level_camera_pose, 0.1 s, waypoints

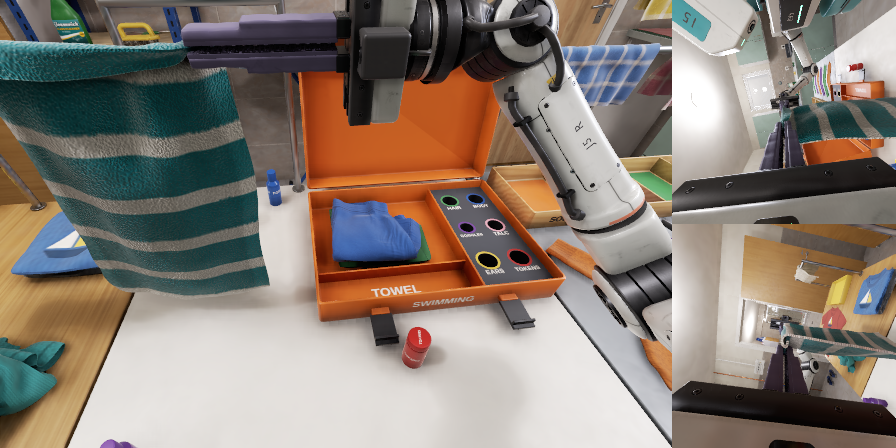R -107 60 281, -99 0 -12, -1 100 4, 4. L -308 60 258, 99 -1 11, 0 100 4, 4. Base. Head -5 42. Camera 1267, 0 67 74, 100 0 0
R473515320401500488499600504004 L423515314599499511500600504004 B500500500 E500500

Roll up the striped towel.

R473516319401500488497597525000 L423516313599499511498597525000 E503498
